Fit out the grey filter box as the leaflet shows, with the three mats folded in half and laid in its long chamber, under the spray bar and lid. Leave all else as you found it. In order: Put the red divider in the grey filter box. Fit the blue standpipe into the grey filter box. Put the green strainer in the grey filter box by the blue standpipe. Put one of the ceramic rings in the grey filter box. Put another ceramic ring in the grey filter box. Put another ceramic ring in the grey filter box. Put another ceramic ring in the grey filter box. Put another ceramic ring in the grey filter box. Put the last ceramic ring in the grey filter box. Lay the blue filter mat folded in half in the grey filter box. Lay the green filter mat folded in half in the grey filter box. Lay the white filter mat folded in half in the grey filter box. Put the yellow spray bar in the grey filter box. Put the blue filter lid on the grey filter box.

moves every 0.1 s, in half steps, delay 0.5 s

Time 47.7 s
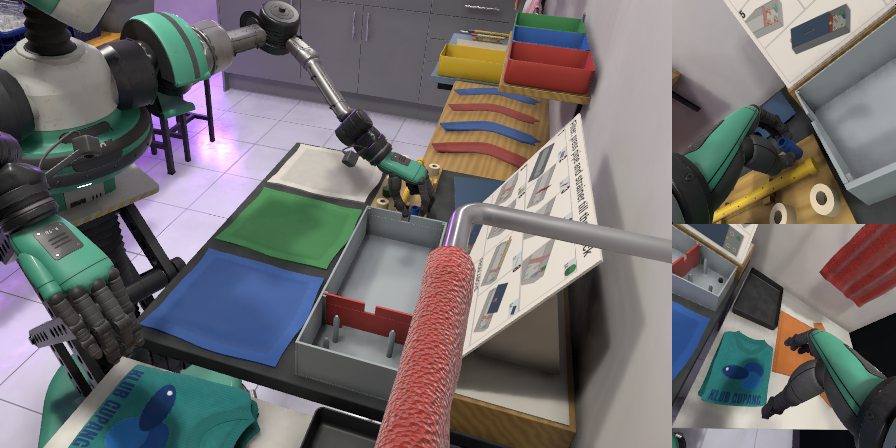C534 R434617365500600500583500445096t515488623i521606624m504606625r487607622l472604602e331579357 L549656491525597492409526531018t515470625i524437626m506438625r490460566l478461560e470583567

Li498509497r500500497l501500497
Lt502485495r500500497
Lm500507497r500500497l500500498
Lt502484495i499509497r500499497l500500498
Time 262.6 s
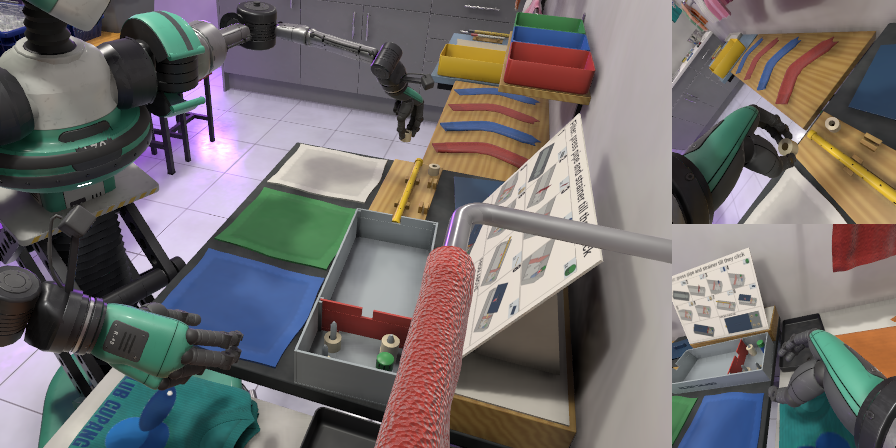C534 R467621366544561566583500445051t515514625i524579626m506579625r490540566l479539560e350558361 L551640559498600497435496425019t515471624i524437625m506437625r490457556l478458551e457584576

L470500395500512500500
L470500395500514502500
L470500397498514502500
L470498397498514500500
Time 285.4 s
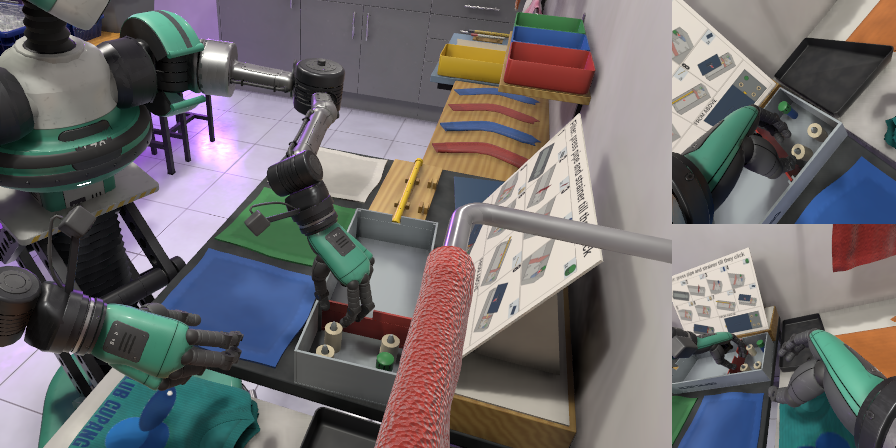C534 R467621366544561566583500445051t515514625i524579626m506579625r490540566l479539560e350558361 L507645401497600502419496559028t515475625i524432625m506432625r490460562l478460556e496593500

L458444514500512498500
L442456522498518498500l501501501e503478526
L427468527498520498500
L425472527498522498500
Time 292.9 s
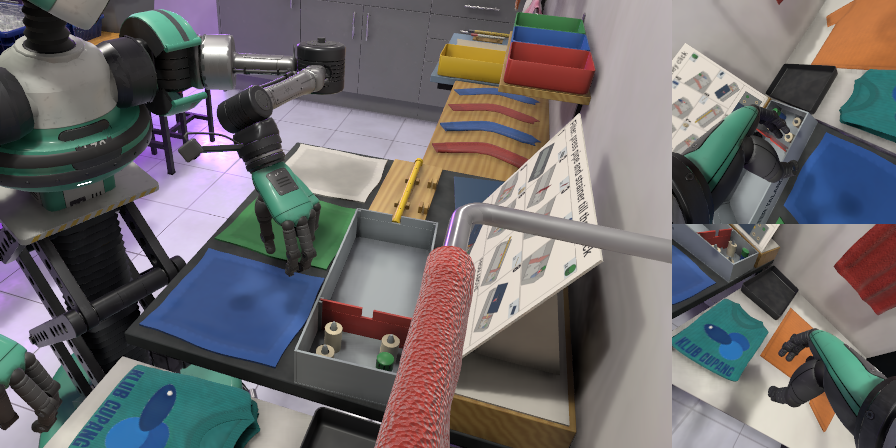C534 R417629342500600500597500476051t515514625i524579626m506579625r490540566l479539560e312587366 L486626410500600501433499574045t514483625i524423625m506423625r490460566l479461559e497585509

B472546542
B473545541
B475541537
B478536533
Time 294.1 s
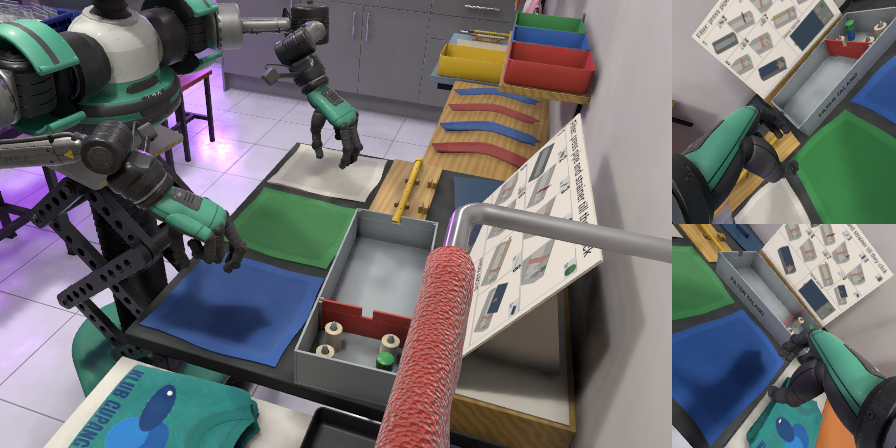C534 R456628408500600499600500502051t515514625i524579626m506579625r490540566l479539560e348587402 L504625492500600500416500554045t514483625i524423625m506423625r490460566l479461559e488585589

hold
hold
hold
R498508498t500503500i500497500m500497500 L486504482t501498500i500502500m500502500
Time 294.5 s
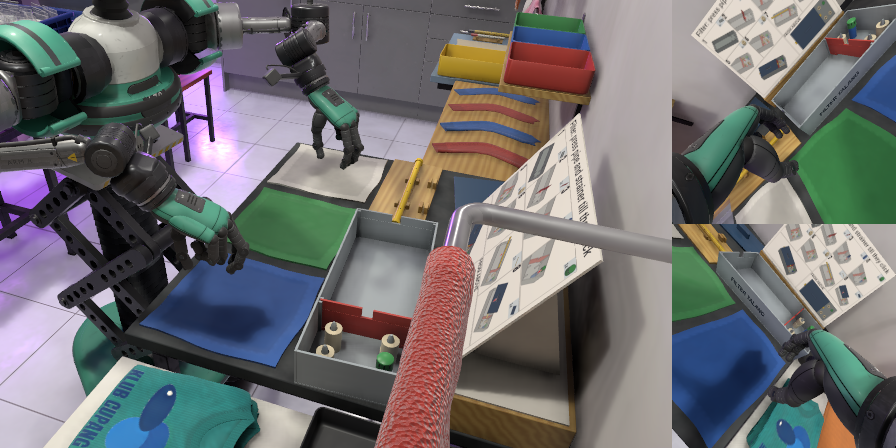C534 R456628408500600500600500503051t515514625i524579626m506579625r490540566l479539560e349587403 L504626492500600501416500554045t514483625i524423625m506423625r490460566l479461559e488585591

R498518498t500505500i500495500m500495500 L471510465500502500500t501492499i500504500m500504499
R498532496t500503500i500498500m500499500 L454518441500504500500t500498500i500502500m500502500
R499540494t500512498i499494499m500495499r500500499l500500498 L443524424500506500500
R499544494t500503499i500498499m500498499r500500501l500500499 L436528415500506500500e507506412
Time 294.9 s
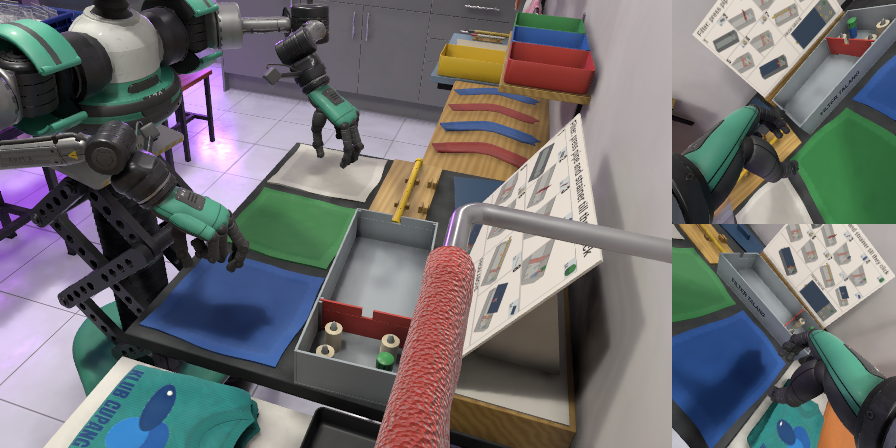C534 R456628408500600500600500503051t515514625i524579626m506579625r490540566l479539560e349587403 L504625492500600500416500554045t514483625i524423625m506423625r490460566l479461559e488585591

R499544494t501511498i499493499m500493499r500500498l500501498 L434528415500506500500t500501500e501504410
R498544496t500496501i500502501m500501501r500500501l500500501 L434524417498506500500e495506409
R498542496 L434526417498506500500e489512408
R499544494r500500501 L436526417500506500500e483512408
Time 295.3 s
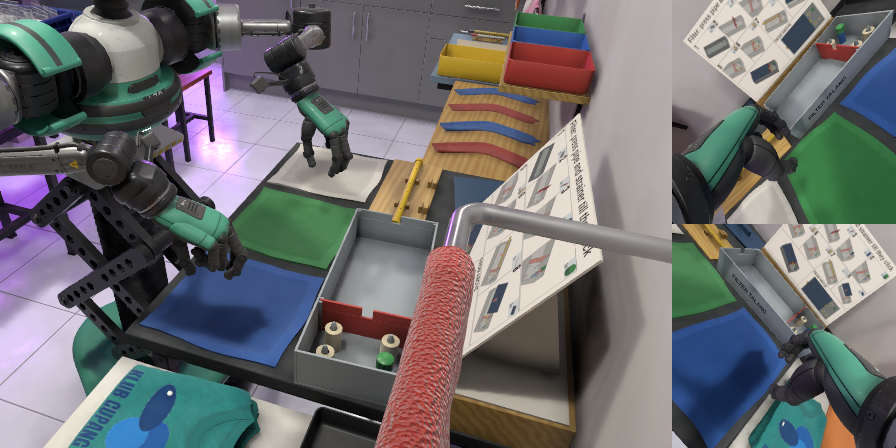C534 R456634407500600500600500503040t515520624i524575625m506575625r490540566l479539559e349588403 L496629482500600500417500556039t515480624i524426625m506426625r490460566l479461559e490587580

R499542494 L438528419500506500500e477512409
R496544496 L447542430
R498542496 L459556446498504500500
R498544496 L475576469
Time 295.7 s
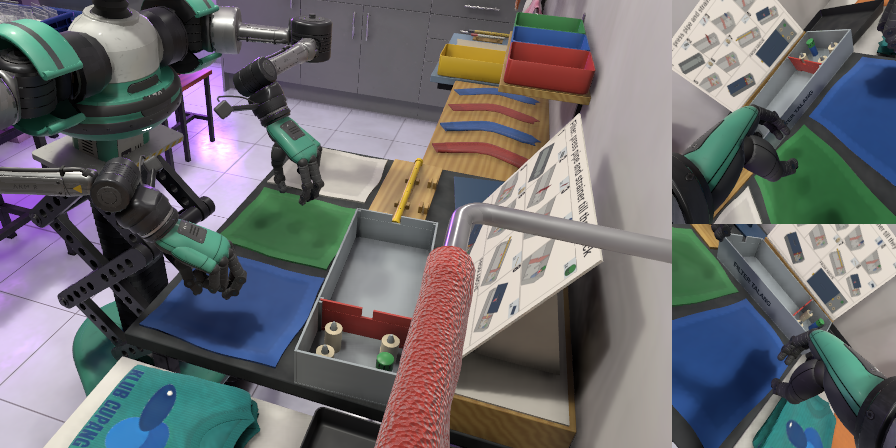C534 R456643406500600500600500503037t515522624i523573626m506573625r490540566l478539559e349589403 L483634464500600500419500559040t515481624i524426625m506426625r490460566l479461559e489588561

R498542496 L487588487
R498534498 L496582498e492534495
R500524498 L500560500
R500514498 L502532500
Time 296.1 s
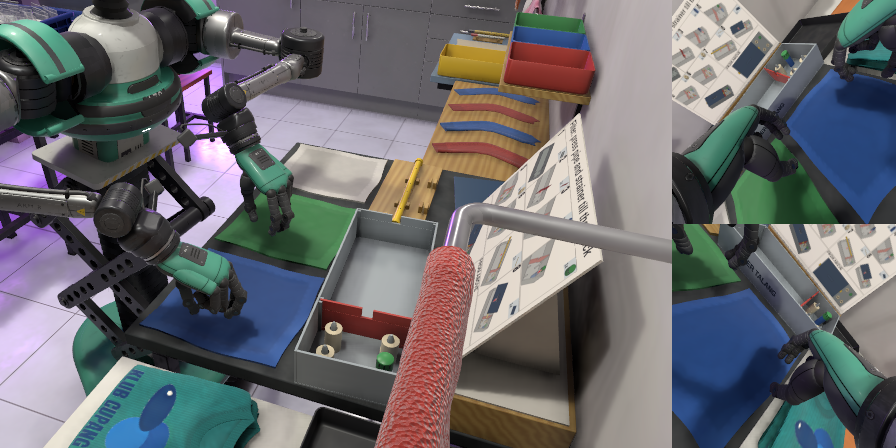C534 R456651405500600500600500503040t515520625i523574626m506574626r490540566l478539560e349590403 L473641451500600501421499561040t515481624i524426625m506426625r490460566l479461559e485591547

L500512500
hold
hold
hold
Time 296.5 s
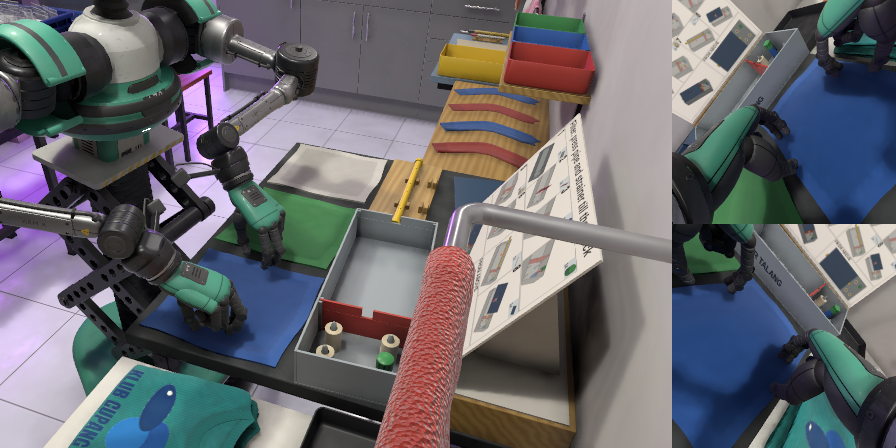C534 R456658404500600500600500503040t515520625i523574626m506574626r490540566l478539560e350591403 L470658448500600500422499562040t515481624i524426625m506426625r490460566l479461559e482599543

hold
R500502500 L502504500
R502510500 L504510500
R502512500 L506514499
R502508500 L504510498
R500504500 L500506500
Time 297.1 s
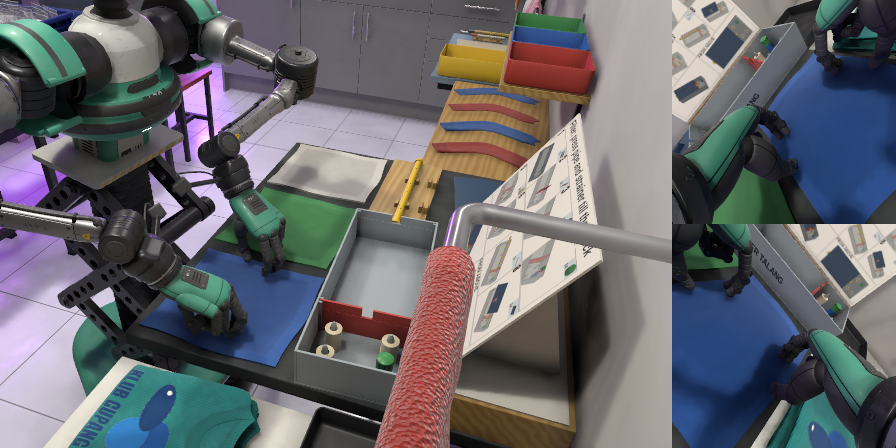C534 R456660404500600500600500503040t515520625i523574626m506574626r490540566l478539560e351592403 L470660448500600500422500562040t515481624i524426625m506426625r490460566l479461559e482600543

R500504500 L500504502
Rm500501500 L500504500
L500504500
L500506500
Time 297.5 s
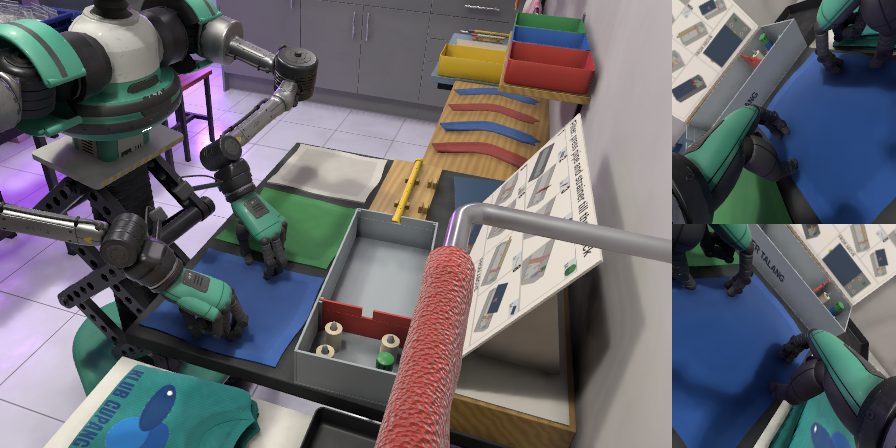C534 R456662404500600500600500503040t515519625i523574626m506574626r490540566l478539560e351592403 L471663447500600500422500562040t515481624i524426625m506426625r490460566l479461559e482601543

Ri501500500m500501500
Ri501500499
R500504500t499500499
hold
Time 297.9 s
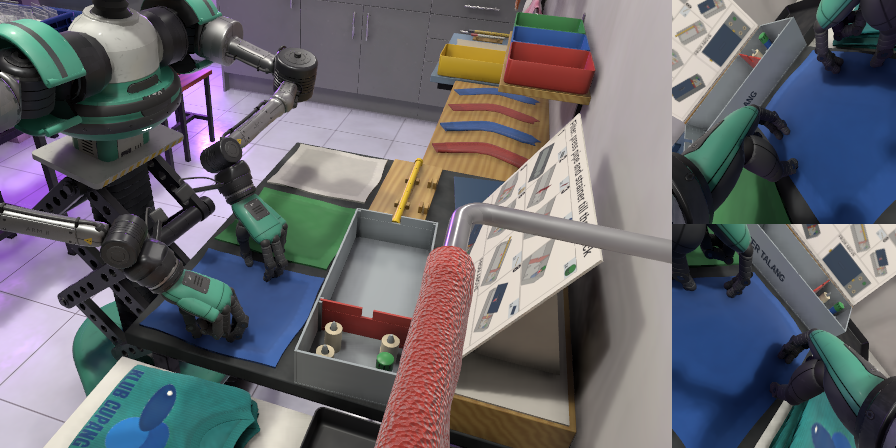C534 R456662404500600500600500503040t515519625i523574626m506574625r490540566l478539560e351592403 L471663448500600500422500562040t515481624i524426625m506426625r490460566l479461559e482602543

hold
R500502500502500500500
Rt500501500i499501500
Rt500507499i499497500m500497499r500500499l501500499
Rt501514498i499494499m500494498r500500497l501500497
Rt502522495i499490498m500489497 Lt500495500i500505500m500505500
Rt502524494i499488498m500487497r500500497l501500497
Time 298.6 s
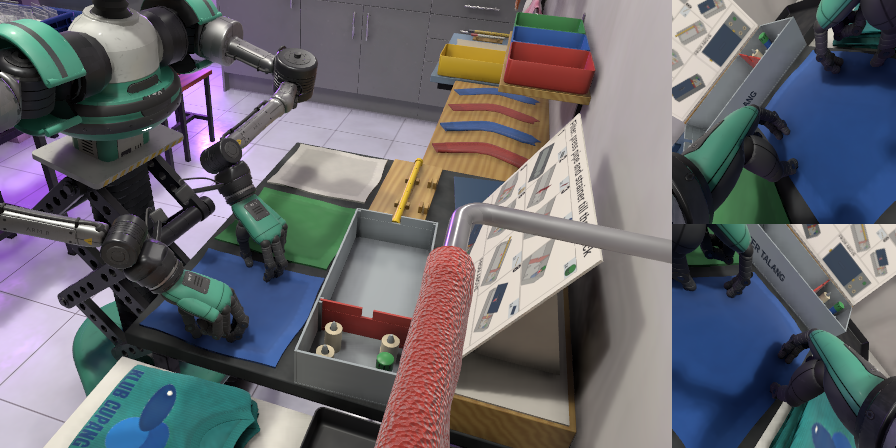C534 R456662404500600499600500503040t515519624i524574625m506574625r490540566l478539560e351592403 L471663448500600500422500562040t515481624i524426625m506426625r490460566l479461559e482602543

R500502500t502518494i499489498m499489497r500500497l501501497 Li500505500m500505500
R500502500t501511496i499491498m499492498r500500497 Lt500495500i500506500m500506500
Rt500506498i500492498m500494499r500500497l500500498 L498504502t500495500i500506500
Rt497482508i502507503m501507505r500500505l500499505 L500500500500500500500t500494500i500507500m500501500
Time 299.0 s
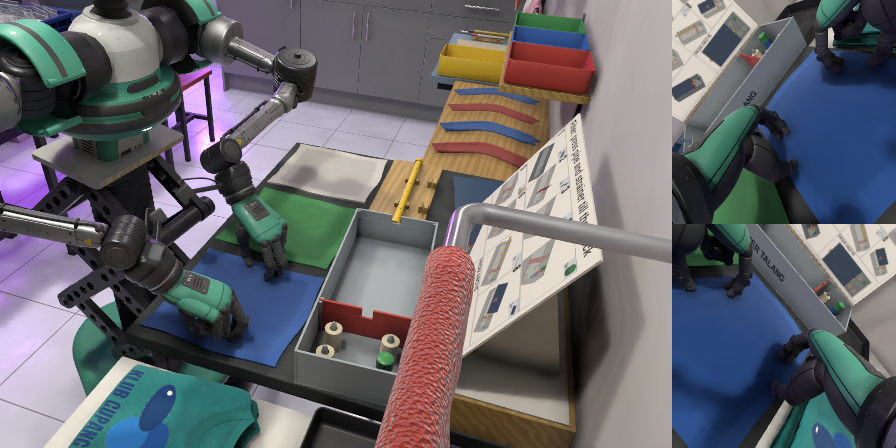C534 R456662404500600500600500503028t515528623i523571624m506570624r490540564l479539558e352592403 L471663448500600500422500562040t515481624i524426625m506426625r490460566l479461559e482602543

Rt498486508i501504503m501503505 Lt500494499i500507499
Rt498491505i501503502m500501503 Lt500494499i500508499m500500499
Rt500501502i501500502m500498502 Lt500495500i500507500
Rt500503501i501498501m500496501
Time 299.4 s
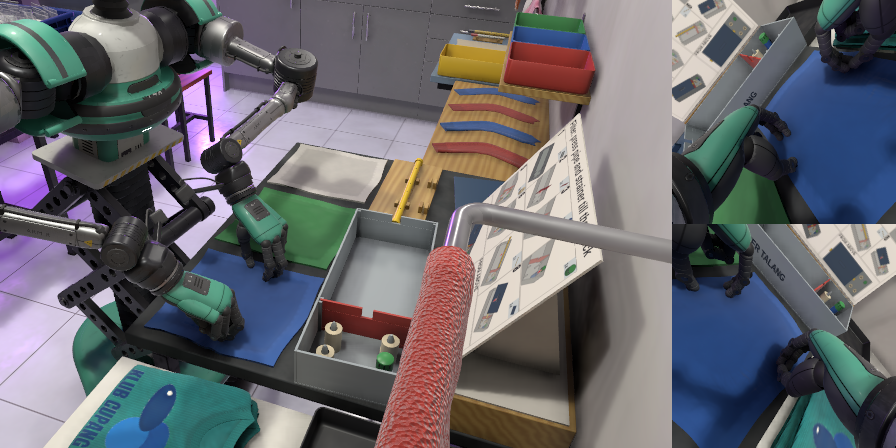C534 R456663404500600500600500503000t517549617i522559622m505557620r490540561l479540554e352592403 L471663447500600500422500562033t515478625i524431626m507429626r490460566l479461559e482602543

Rt500504500i500497500m500496500 Lt500496500i499507499
Rt500506500i500495500m500494500 Lt500494500i499509499
Rt500507499m500494499 L500504500
R498506500t500507499i500495500m500498499 L500506500t500494499i499508499
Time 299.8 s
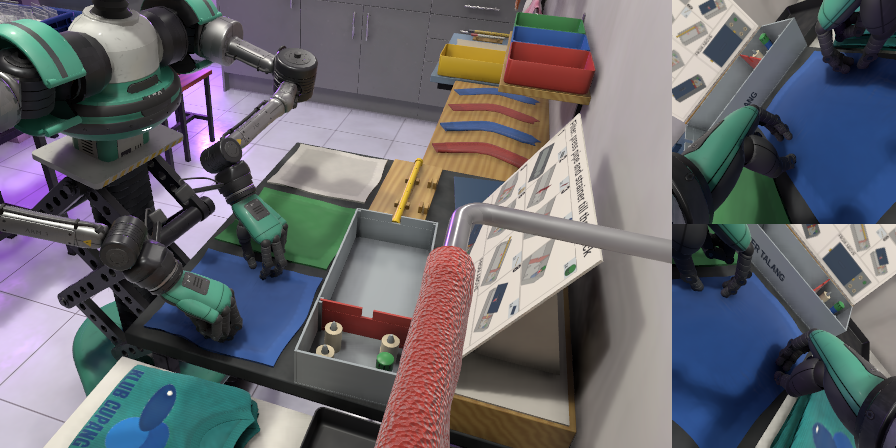C534 R456662404500600500600500502007t515538624i523561624m506559625r490540566l479539559e351592403 L471663447500600500422500562024t515472624i524437626m507429626r490460566l479461559e482602543

R498508500t500506499i500494500 Lt500493499i499504498
L498508502
R498508500i500493499 Lt500495500
Rt501511496i498493497m499494498r500500499 Lt500495500
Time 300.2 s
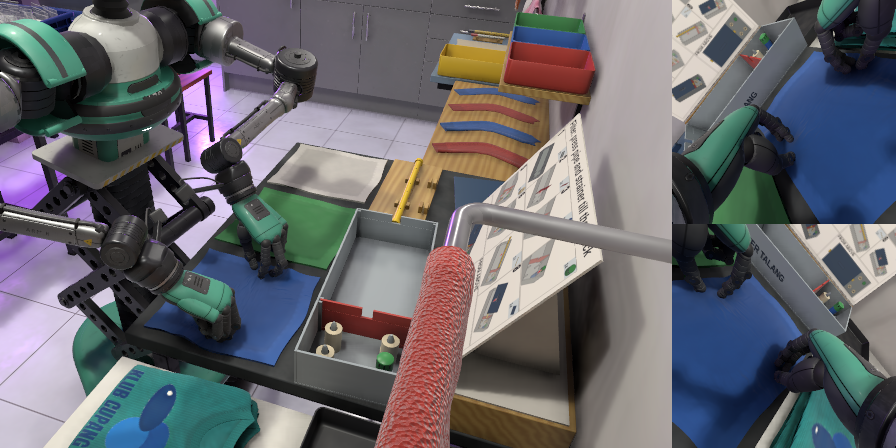C534 R456662404501600500600499503003t515539625i524558625m506556626r490540566l479539559e352592403 L471663447500600500422500562018t515469625i524442626m507430625r490460566l479461559e482602543

Rt502526488i496487494m499487494r500500497l500500498 Lt500494499i499503499
Rt505539478i494483491m498481489 L500508500t500492499
Rt507541476i494482490m498483489r500500497l501500497 L500510500t500494499
R502508500r500500497 Lt502482493i498511496m499507498r500500499l500500499
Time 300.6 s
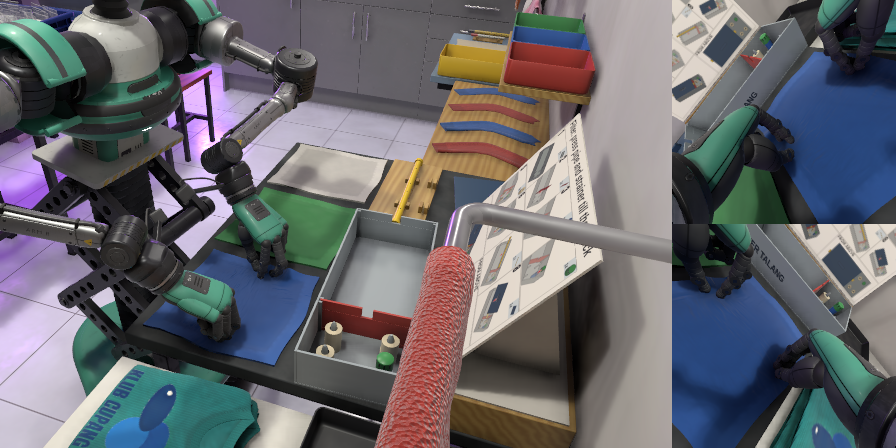C534 R456662404501600500600499503000t515543625i525552626m507555626r490540566l479539559e352592403 L472663447500600499422501562012t515463625i524443626m507430625r490460566l479461559e482602543

Rl501501497 Lt504468484i496518493m499514495r500500497l500500497
Rm498484490r500500497 L500508500t506461476i495523489m499519492l501500497
Rl500500498 Lt505472482m500513495r500500497
Rr499500497l500500498 Lt506477485i495521490r500500497l501499498
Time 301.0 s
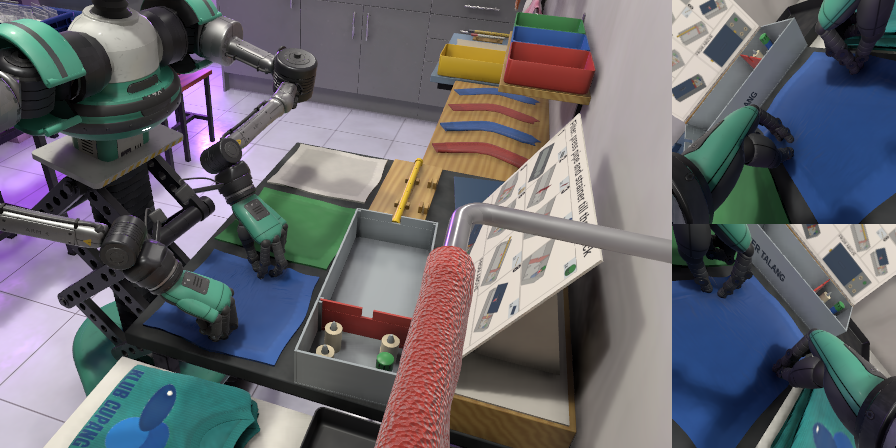C534 R456662404500600500600500503000t514546624i524546624m506550624r490540564l479539558e351592403 L471663447500600499422501562010t515461625i524442626m507429625r490460566l479461559e482602543

Ll500500498
Rr500501498l500501498 L498506502t505477484r500500497l500500498
Lt500514506i499495502m500497503r500500505l500501505
Rl500501499 Lt499511506m500500503
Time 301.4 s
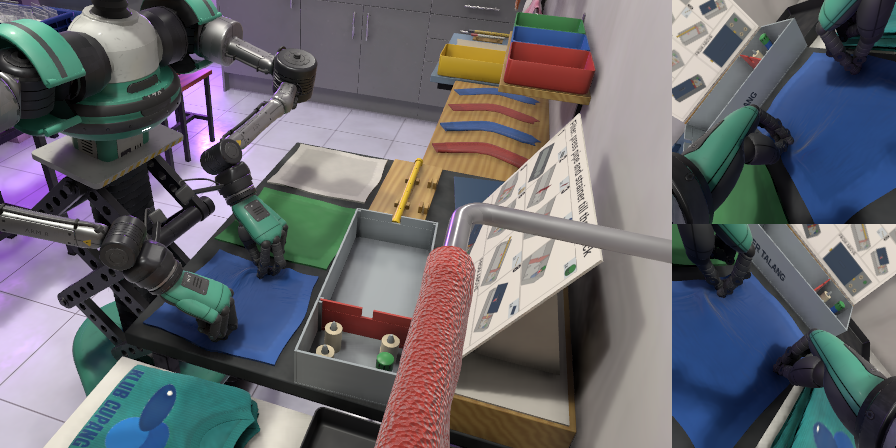C534 R456662404500600500600500502000t515549624i523547624m506550623r491540560l480540555e351592403 L471663447501600499422501562000t514443619i523445625m506439622r490460563l479461557e481602542

Rr499501499 Ll500500504
Rl500501499 Lm501503501
Rr499502499 Lm501504500
R502504498 L502504500m500505500
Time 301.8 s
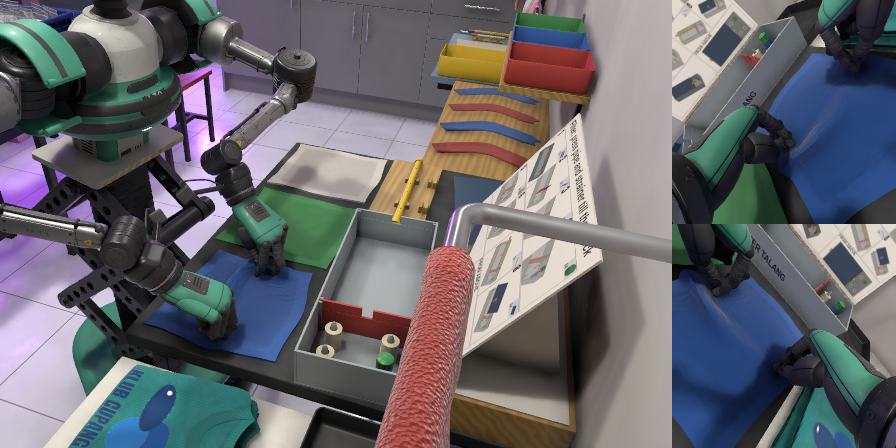C534 R456662404500600500600500503000t515549623i523547624m506550623r490540558l479540552e351592403 L471664447500600499422501562000t516441618i525452623m506439622r490460560l479461554e481602542

R502494498 L502494500m500505500
R502484498 L500480500m500506500
R502476500 L500470500m500507499
R500474502 L500468500m500508498
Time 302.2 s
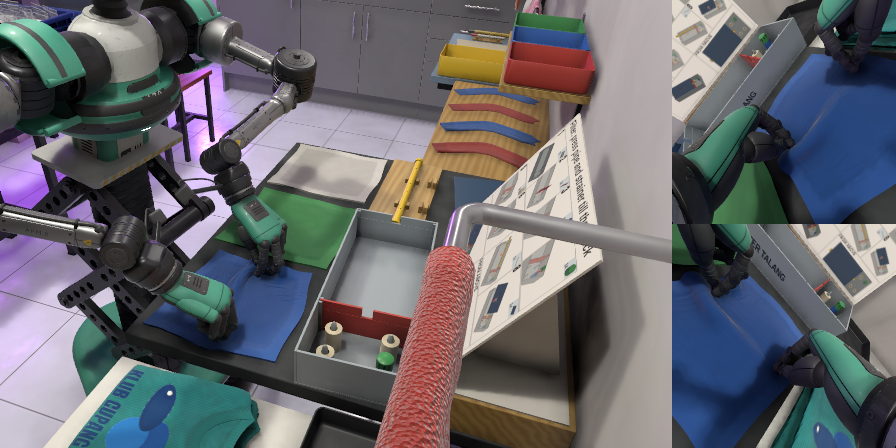C534 R456662404500600500600500503000t515549623i523547624m506550623r490542556l478541551e352592403 L471664447501600499422501562000t514446622i523449625m506439625r490460566l479461559e481602543

R500482502 L500478502m500509498
Lm500509498
Rt503519489i497491495m499491495l500500501 Lt502508502i500498500m500505497
Rr500500501 Lt502509502i500498501
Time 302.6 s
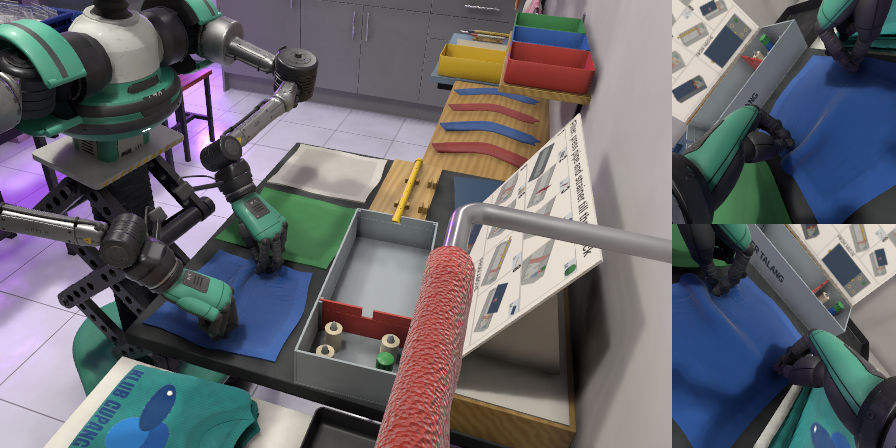C534 R456661404500600500600500503000t515550623i523548625m506550624r490543556l478541551e351592403 L471661447500600500422500562000t513446622i523449625m506440627r490460566l479461559e482602543

Rt504523486i496488494m499488494r500500502l501500502 Lt501509502i501498502m500504498
Rt506531481i495484492m499484491r500501500l501500500 Lt501505501i501499501m500506498r500500498l500500499
Rt504525484i498488494m499489493r501500500l501500500 Lt501507501i502496501m500503498
Rt502503495i502502499m498502498r500500502l500500501 Lt500516502i503488502m500495499r499500500
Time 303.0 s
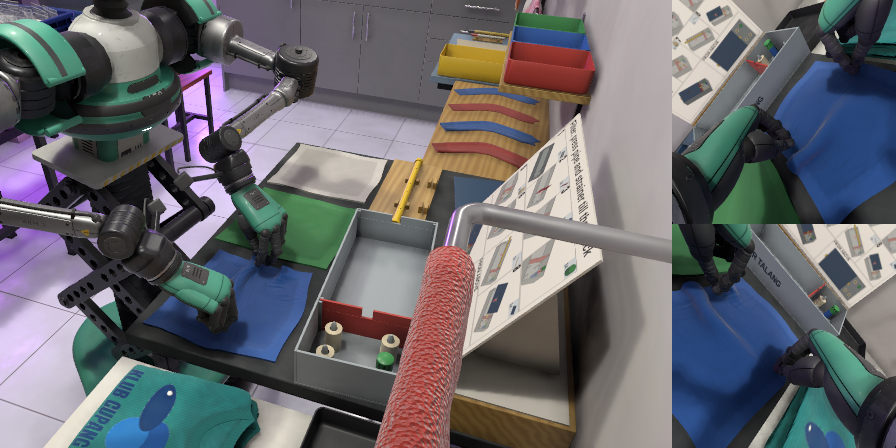C534 R456658404500600500600500503000t515550623i523548625m506550624r490543556l478541551e351591403 L471658447500600500422500562000t513447622i523449625m506443628r490460566l479461559e482600543

Rt500479501i501522504m499517502r500498506l501498506 Lt500525502i503482502m499488499r500500501l500500501
Rt499471503i500523504m500520504r500499504l500498504 Lt500525502i502482501m500487500r500500502
Ri500517501m500516503l500499502 L500500500i499490500r500500501
Ri499506499r500500502l500500502 Lt500506501m500497500
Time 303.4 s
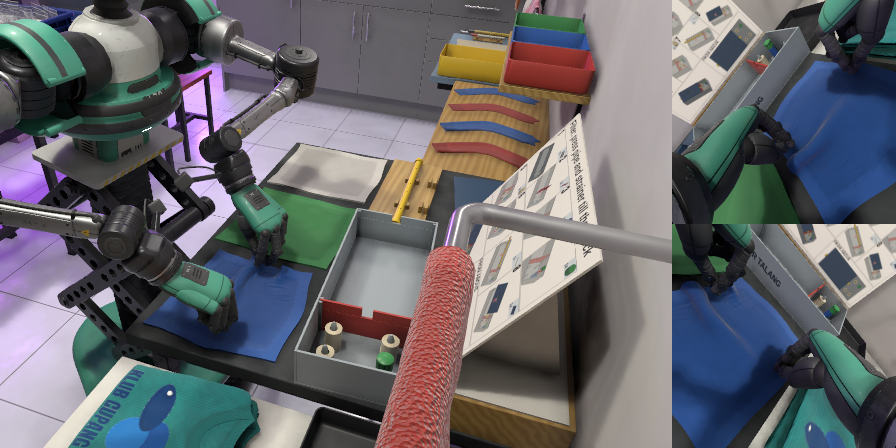C534 R456658404500600500600500503000t515550622i523548625m506551624r490543557l478541552e351591403 L471658447500600500422500562000t513449622i523451625m506443627r490460565l479461559e482600543

Rm501501500 Lt501501500i498499499
Rt500499501
Ri499499499m501499499r500500502l500500502 Lt501499500
Rt500501500 Lm501501500
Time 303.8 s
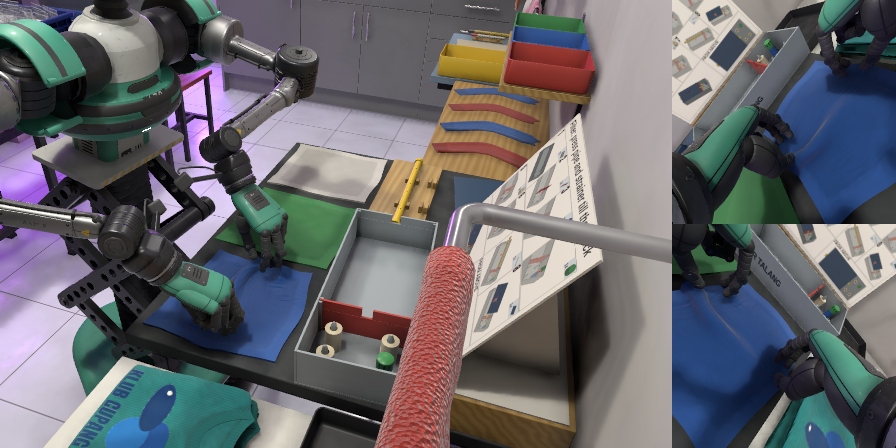C534 R456658404500600500600500503027t515527623i526569627m505569626r490541562l478540556e351591403 L471658447500600500422500562029t513475624i526431626m506430626r490460566l478461560e482600543

Rt500502500i499499499r500499501 Lm501501499
Rt500501500i499500500r500499501
Rt500499500i499502500m500501500 Lt501501501m500499500
Rt500493500i500507500m500507500 Lt501507500i500494500m500493500
Rt500488500i500512500m500512500 Lt500512500i500488500m500488500
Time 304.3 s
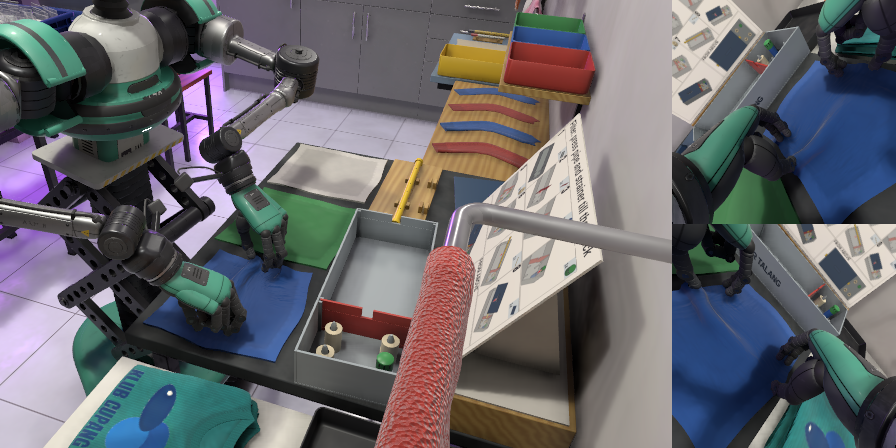C534 R456658404500600500600500503032t515523624i525570626m506570626r490541565l478539559e351591403 L471658447500600500422500562031t514476624i524430625m506430626r490460566l478461560e482600543

Rt500488500i500512500m500512500 Lt500513500i500487500m500487500
hold
Rt500496500
hold
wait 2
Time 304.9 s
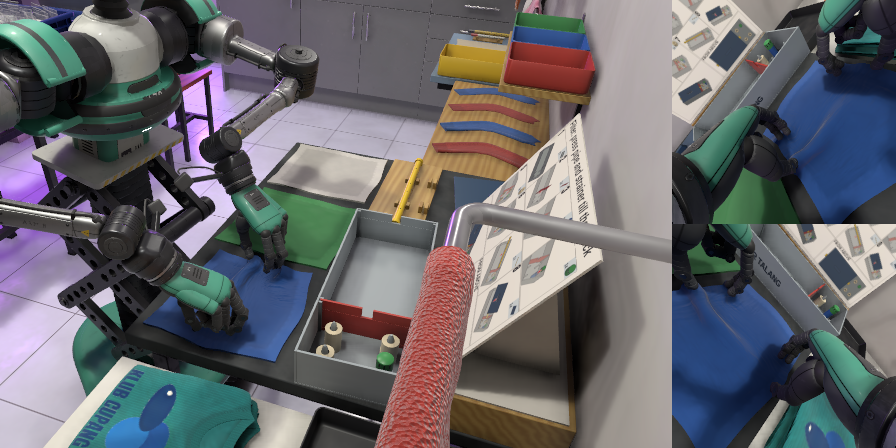C534 R456658404500600500600500503049t515515624i524579625m506579625r490540566l478539560e351591403 L471658447500600500422500562048t515485624i524422626m507422625r490460566l478461560e482600543

hold
Rt500498500i500503500m500503500 Lt500503500i499497500m500497500
Rt500492500i500508500m500508500 Lt500508500i499491500m500491500
Rt500487500i500513500m500513500 Lt500513500i500487500m500487500
Rt500487500i500512500m500512500 Lt500512500i500489500m500489500
Rt500492500
hold
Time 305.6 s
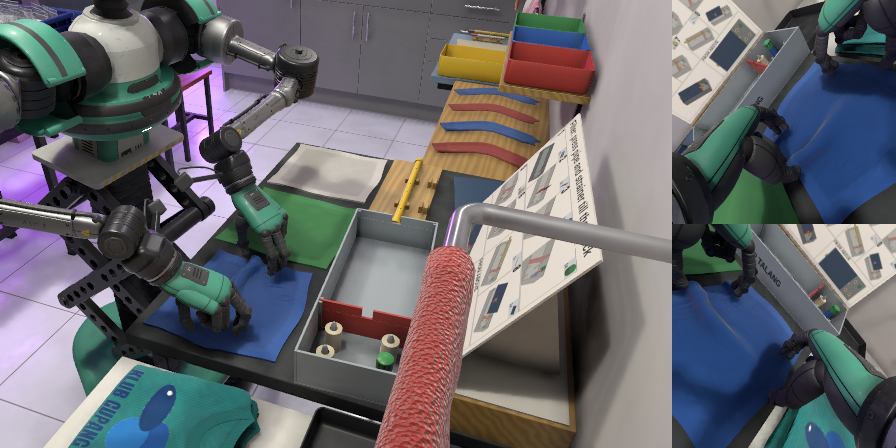C534 R456658404500600500600500503059t515510624i524584625m506584625r490540566l478539560e351591403 L471658447500600500422500562060t515491625i524416625m507416625r490460566l478461560e482600543

hold
hold
R500508504 L496508500
R501516510 L492518497
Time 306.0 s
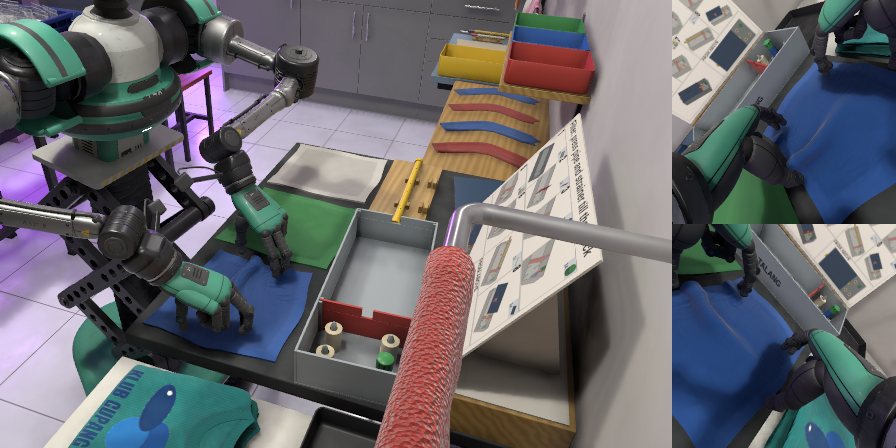C534 R456658404500600500600500503088t515495624i524598625m506598625r490540566l478539560e351591403 L471658447500600500422500562088t515505625i524402626m507402626r490460566l478461560e482600543

R503522514 L488524495
R503520512 L490522495
R501512508 L494514497
R500504504
hold
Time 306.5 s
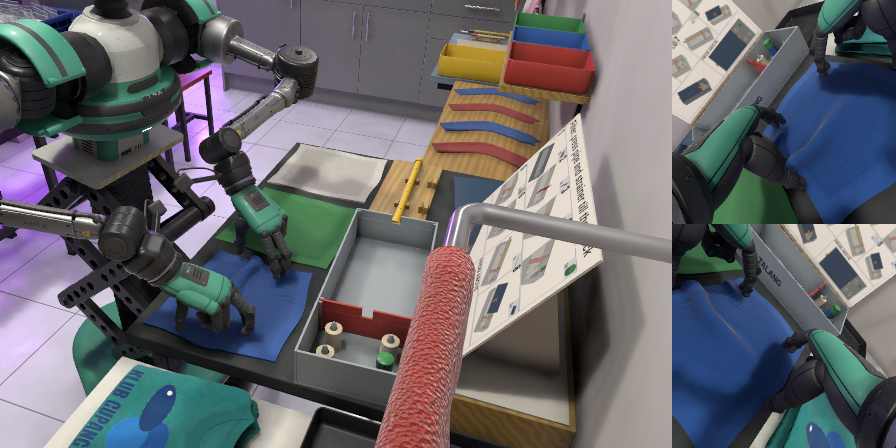C534 R456659404500600500600500503091t515494624i524600625m506599625r490540566l478539560e351591403 L471659447500600500422500562090t515506625i524401626m507401625r490460566l478461560e482600543

L500498502502502500500
hold
Rt501501500m501501500 L500498500500500500500
hold
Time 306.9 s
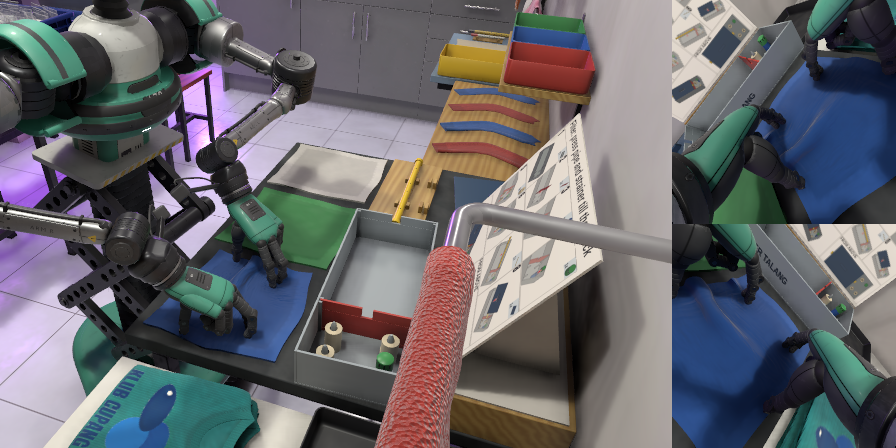C534 R457662406500600500600500502091t514494624i524600625m506599625r490540566l478539560e352592403 L469663446500600500422500562090t515506625i524401626m507401625r490460566l478461560e481603541

Rt502501500
L500500500
R500502502m502500500 L500502500
R500504502 L500506500
Ri500499500 L500506500
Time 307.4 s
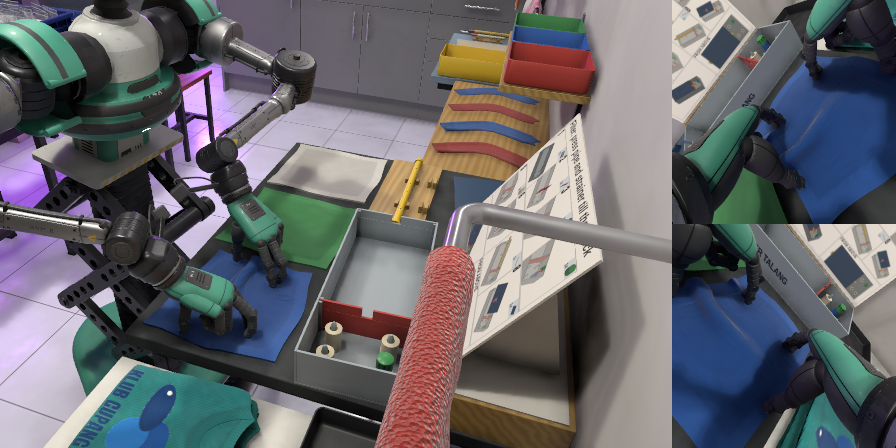C534 R457662406500600500600500502091t514494624i524600625m506600625r490540566l478539560e352592403 L469663447500600500422500563090t515506625i524401626m507401625r490460566l478461560e481602541

L500506500
R500504502t502500501 L500508502
Lt500499500m499499500
hold
R500506502 L500506500
Rm500500501 Li501500500
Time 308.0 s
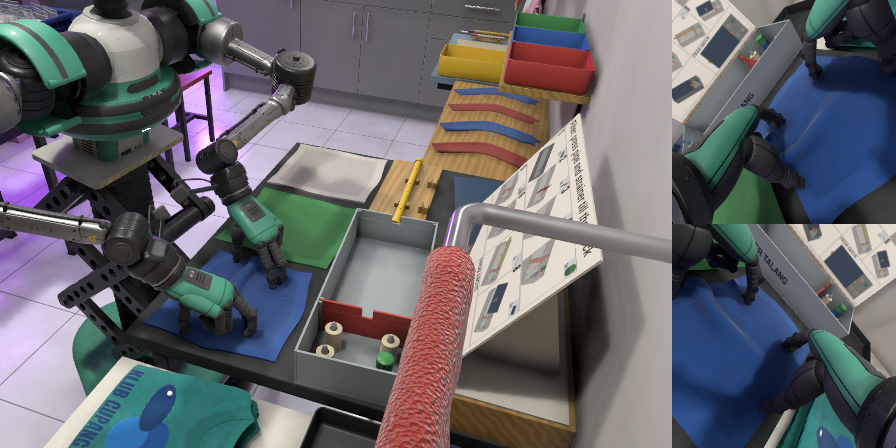C534 R457662406501600500600499502091t515494624i524600625m507600625r490540566l478539560e352592403 L469663446500600500422500563090t515506625i523401626m507401625r490460566l478461560e481603541

hold
Ri501500500 Lt501499500m500499500
Rt501502501i500497501m500498500
Rt501509502i500494501m500494500r500500498l501500498
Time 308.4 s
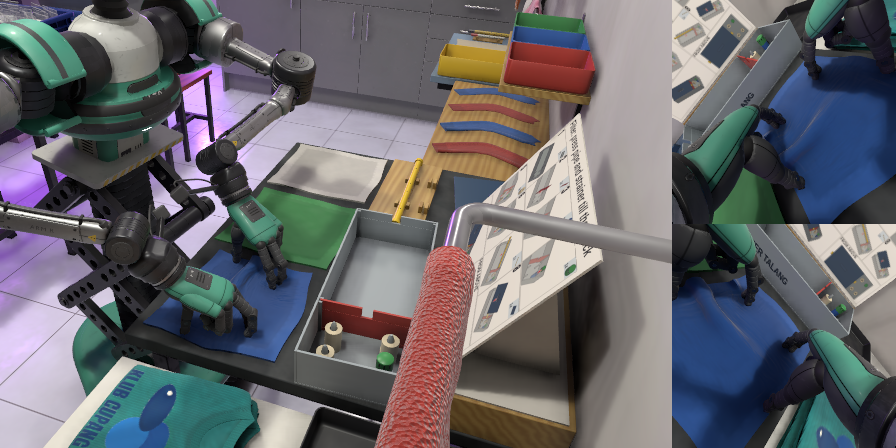C534 R457662406500600500600500502090t515495625i523599625m507599625r490540566l478539560e352593403 L469663446500600500422500563090t515506624i523401626m506401625r490460566l478461560e481603541

Rt501516502i499491501m500491500r500500497 Lt501498500
Rt501522503i499490501m500488500r500500497l501500497 Lt501495500i500502500m500503500
Rt502536500i499484501m500482499r500500497 Lt501490500i500508500m500509500
R500506498t503542496i499481500m500481498r500500497l500500498 Lt500485500i500512500m500513500
Rt503539493i499483498m500485497r500500497l500500498 Lt500485501i500512500m500513501
R502506498t503531490i499485497m500489497r500500497l500501498 Lt500492500i500511500m500512500
R502504498t504530484i499471492m499475494l500501498 L500508502t500493500i500506500m500501500
